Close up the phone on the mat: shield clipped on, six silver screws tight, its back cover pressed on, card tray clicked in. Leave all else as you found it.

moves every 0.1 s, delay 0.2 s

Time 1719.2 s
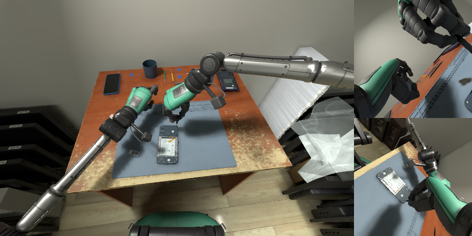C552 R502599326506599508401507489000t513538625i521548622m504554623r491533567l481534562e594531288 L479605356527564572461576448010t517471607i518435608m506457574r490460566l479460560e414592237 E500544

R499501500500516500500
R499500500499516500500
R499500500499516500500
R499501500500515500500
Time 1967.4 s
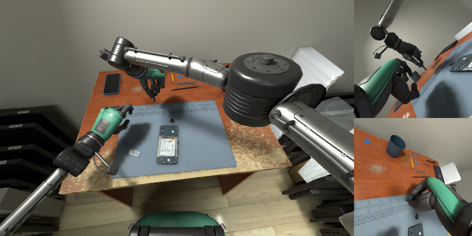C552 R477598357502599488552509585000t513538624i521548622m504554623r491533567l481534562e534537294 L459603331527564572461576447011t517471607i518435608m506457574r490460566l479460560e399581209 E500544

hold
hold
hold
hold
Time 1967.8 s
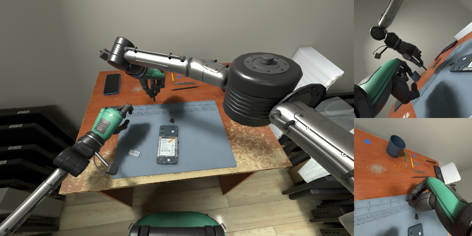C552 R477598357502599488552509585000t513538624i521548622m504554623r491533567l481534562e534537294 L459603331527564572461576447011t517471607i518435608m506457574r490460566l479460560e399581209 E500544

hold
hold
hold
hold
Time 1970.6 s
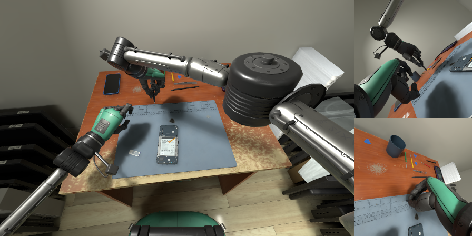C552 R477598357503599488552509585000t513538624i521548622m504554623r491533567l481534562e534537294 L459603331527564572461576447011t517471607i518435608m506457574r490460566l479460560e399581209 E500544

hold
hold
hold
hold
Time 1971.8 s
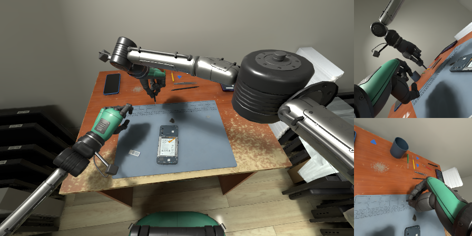C552 R479597355505599488534509593000t513538624i521548622m504554623r491533567l481534562e546537297 L459603331527564572462576447011t517471607i518435608m506457574r490460566l479460560e400581209 E500544

R511499478501449501500e558499498
R512500477500449501500e552498495
R512500478500449501500e547498492
R513499479500449501500e541499490
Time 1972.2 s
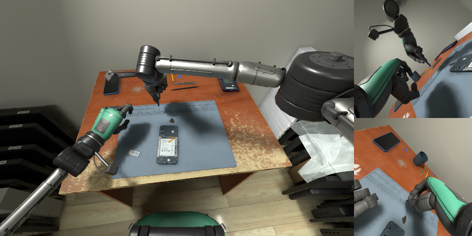C552 R483597345511599496459508591000t513538624i521548622m504554623r491533567l481534562e568537297 L459603331527564572461576447011t517471607i518435608m506457574r490460566l479460560e399581209 E500544

R514499479500449501500e534500490
R514499480499448501500
R514500480499448501500
R514499482500449501500
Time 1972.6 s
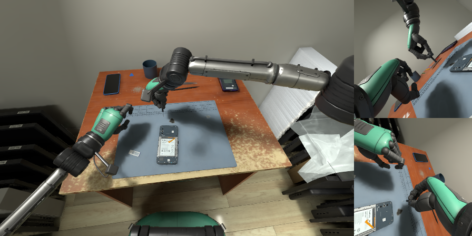C552 R489597336511599504410508542000t513538624i521548622m504554623r491533567l481534562e583538293 L459603331527564572461576447011t517471607i518435608m506457574r490460566l479460560e399581210 E500544

R514500482500449501500
R515500482499449501500
R515500482499448501500e491507502
R514500483499448501500e485503505
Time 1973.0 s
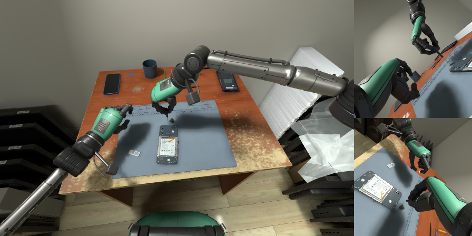C552 R495597329505599511404508474000t513538624i521548622m504554623r491533567l481534562e585541291 L459603331527564572461576447011t517471607i518435608m506457574r490460566l479460560e399581209 E500544

R513499484499448500500e481500507 L501500501
R513500484499448500500e479500508 L506501505
R513500486500450500500e479498507 L513501511
R511499489500459500500e482497506 L522501519
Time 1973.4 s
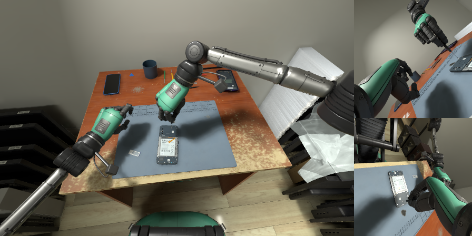C552 R499597324497599512438507422000t513538624i521548622m504554623r491533567l481534562e580542293 L459604331527564572461576447011t517471607i518435608m506457574r490460566l479460560e400582210 E500544

R508499492499470500500e486497504 L529501525
R504502495499485499500 L532502528
R501503498499497499500 L532501528
R500502499500504499500 L527501522
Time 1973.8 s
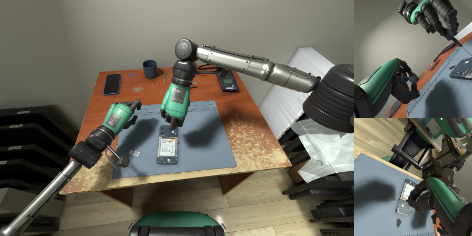C552 R503597319491599508484507401000t513538624i521548622m504554623r491533567l481534562e575542295 L469604339527564572461576448011t517471607i518435608m506457574r490460566l479460560e407589221 E500544

R500501499500506500500 L520501516
R500500499500506500500 L510500508
R500500499500504500500 L503499503
R500499500500502500500
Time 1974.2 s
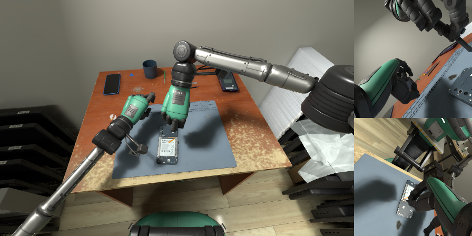C552 R503598319492599509479507402000t513538624i521548622m504554623r491533567l481534562e576542294 L479605348527564573461576448011t517471607i518435608m506457574r490460566l479460560e413592229 E500544

hold
hold
hold
hold
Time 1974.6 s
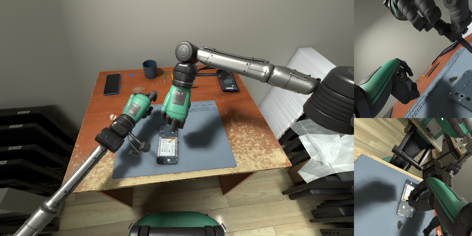C552 R503598319492599509477507403000t513538624i521548622m504554623r491533567l481534562e577542294 L479605348527564572461576448011t517471607i518435608m506457574r490460566l479460560e413592229 E500544

hold
hold
hold
hold
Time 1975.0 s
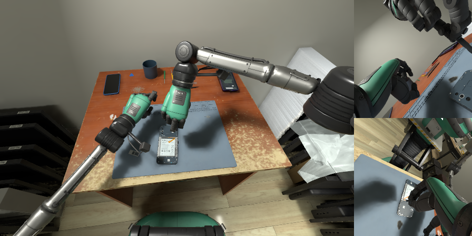C552 R503598319492599509477507403000t513538624i521548622m504554623r491533567l481534562e577542294 L479605348527564572461576448011t517471607i518435608m506457574r490460566l479460560e413592229 E500544

hold
hold
hold
hold
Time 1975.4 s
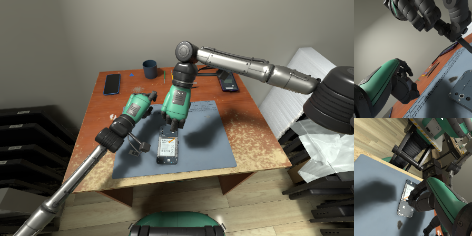C552 R503598319492599509477507403000t513538624i521548622m504554623r491533567l481534562e577542294 L479605348527564572461576448011t517471607i518435608m506457574r490460566l479460560e413592229 E500544

hold
hold
hold
hold
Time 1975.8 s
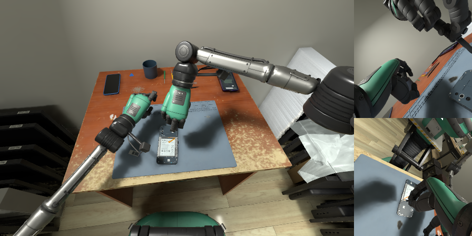C552 R503598319492599509477507403000t513538624i521548622m504554623r491533567l481534562e577542294 L479605348527564572461576448011t517471607i518435608m506457574r490460566l479460560e413592229 E500544

hold
hold
hold
hold
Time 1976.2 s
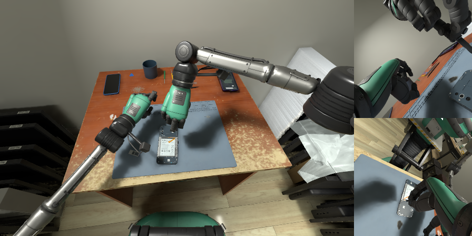C552 R503598319492599509477507403000t513538624i521548622m504554623r491533567l481534562e577542294 L479605348527564572461576448011t517471607i518435608m506457574r490460566l479460560e413592229 E500544

hold
hold
hold
hold
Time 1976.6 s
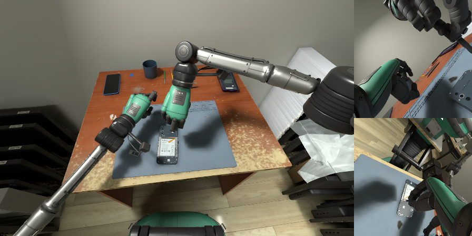C552 R503598319492599509477507403000t513538624i521548622m504554623r491533567l481534562e577542294 L479605348527564572461576448011t517471607i518435608m506457574r490460566l479460560e413592229 E500544

hold
hold
hold
hold
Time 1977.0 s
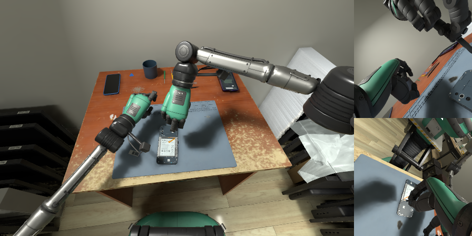C552 R503598319492599509477507403000t513538624i521548622m504554623r491533567l481534562e577542294 L479605348527564572461576448011t517471607i518435608m506457574r490460566l479460560e413592229 E500544

hold
hold
hold
hold
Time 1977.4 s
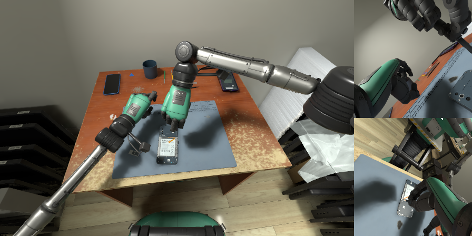C552 R503598319492599509477507403000t513538624i521548622m504554623r491533567l481534562e577542294 L479605348527564572461576448011t517471607i518435608m506457574r490460566l479460560e413592229 E500544

hold
hold
hold
hold
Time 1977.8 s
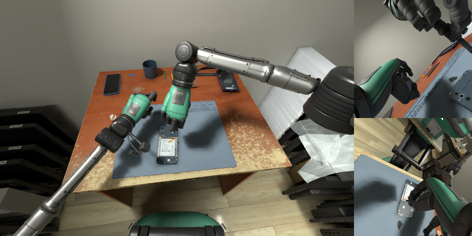C552 R503598319492599509477507403000t513538624i521548622m504554623r491533567l481534562e577542294 L479605348527564572461576448011t517471607i518435608m506457574r490460566l479460560e413592229 E500544

hold
hold
hold
hold
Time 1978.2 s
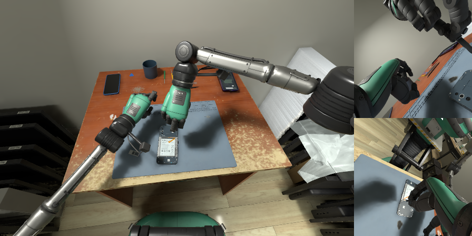C552 R503598319492599509477507403000t513538624i521548622m504554623r491533567l481534562e577542294 L479605348527564572461576448011t517471607i518435608m506457574r490460566l479460560e413592229 E500544

hold
hold
hold
hold
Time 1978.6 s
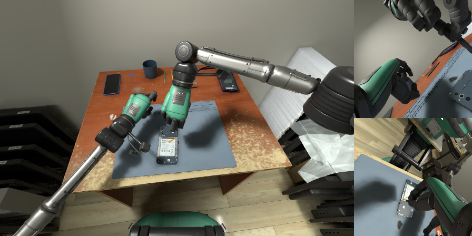C552 R503598319492599509477507403000t513538624i521548622m504554623r491533567l481534562e577542294 L479605348527564572461576448011t517471607i518435608m506457574r490460566l479460560e413592229 E500544

hold
hold
hold
hold
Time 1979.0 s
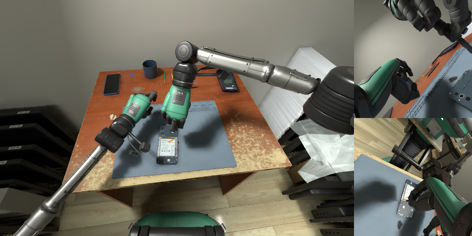C552 R503598319492599509477507403000t513538624i521548622m504554623r491533567l481534562e577542294 L479605348527564572461576448011t517471607i518435608m506457574r490460566l479460560e413592229 E500544

hold
hold
hold
hold
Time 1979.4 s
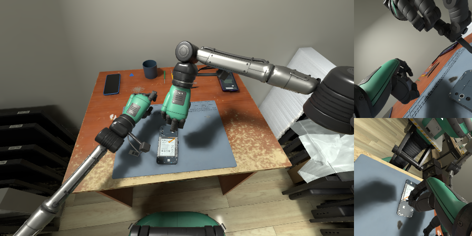C552 R503598319492599509477507403000t513538624i521548622m504554623r491533567l481534562e577542294 L479605348527564572461576448011t517471607i518435608m506457574r490460566l479460560e413592229 E500544

hold
hold
hold
hold
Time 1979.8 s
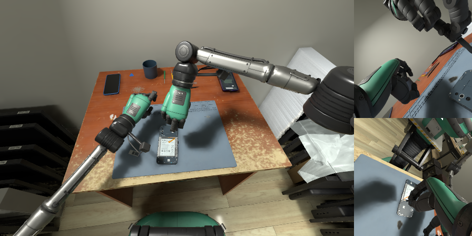C552 R503598319492599509477507403000t513538624i521548622m504554623r491533567l481534562e577542294 L479605348527564572461576448011t517471607i518435608m506457574r490460566l479460560e413592229 E500544

hold
hold
hold
hold
